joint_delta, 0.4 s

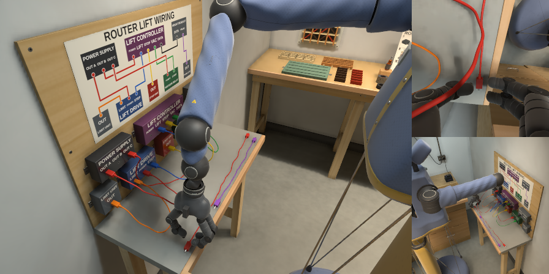R joints 88 -4 -122 97 -47 -8 8, 576 267 35, 0 21 -98, -100 -1 0, 24, tips 0 -24 158, 15 22 160, -15 22 160. Torso joints 869. Base. Camera 332 683 768, 33 -74 -58, -91 -41 0

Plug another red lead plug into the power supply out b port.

R496501501498500496498501t500500500i500500500m500500500 T501 B500500500
